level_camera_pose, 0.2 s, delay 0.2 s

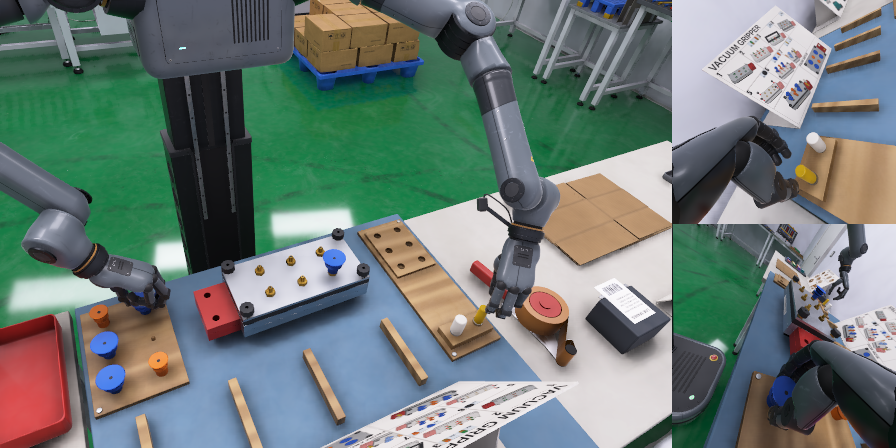R -319 776 571, 0 100 0, 99 0 12, 33, tips 17 20 124, 26 69 125, 6 71 124, -13 40 67. L 386 713 572, 0 100 1, 22 -1 97, 30, tips 17 -24 124, 26 -70 125, 6 -70 124, -13 -40 67. Base. Camera 821, 6 68 73, 100 -9 0
R420694393500600500599500512033t500500500i500500500m500500500r500500500 L596678393500600501522499597030t500500500i500500500m500500500r500500500 B500500500

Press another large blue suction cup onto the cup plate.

R420689393500600500599500512014t506547480i498476491m500478491r500500497 Lt500500499
